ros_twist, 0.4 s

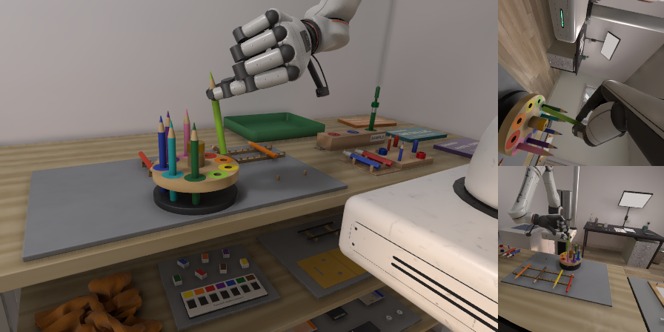R 433 217 198, 30 86 -40, -92 37 11, 0, tips 21 52 176, 23 79 178, 10 64 89, -15 61 80, -31 59 73. Base. Camera -51 464 273, 79 -50 -35, -52 -85 4

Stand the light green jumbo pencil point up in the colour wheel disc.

twist: {linear: {x: -0.067, y: 0.011, z: -0.021}, angular: {x: 0.26, y: -0.33, z: 0.27}}
gripper: {position: 0.000}
thumb: {thumb_x: 0.000, thumb_y: 0.000, thumb_z: 0.000}
index: {index_x: 0.000, index_y: 0.000, index_z: 0.000}
middle: {middle_x: 0.000, middle_y: 0.000, middle_z: 0.000}
ring: {ring_x: 0.000, ring_y: 0.000, ring_z: 0.000}
little: {little_x: 0.000, little_y: 0.000, little_z: 0.000}
cmd_vel: {linear: {x: 0.000, y: 0.000}, angular: {z: 0.000}}
